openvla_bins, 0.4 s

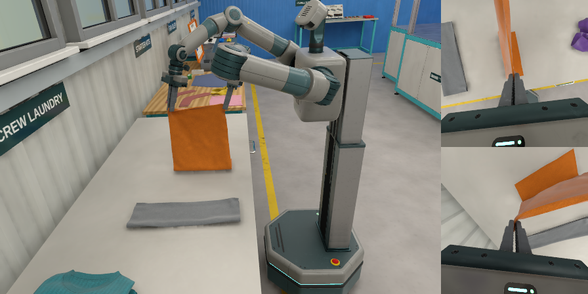R -239 -184 1490, -18 92 34, 77 35 -53, 6. L 24 -193 1470, -24 81 54, 7 -54 84, 3. Base. Camera 1632, -6 -89 -46

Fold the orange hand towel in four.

129 160 120 127 126 128 14 128 160 120 127 127 127 0 128 128 128
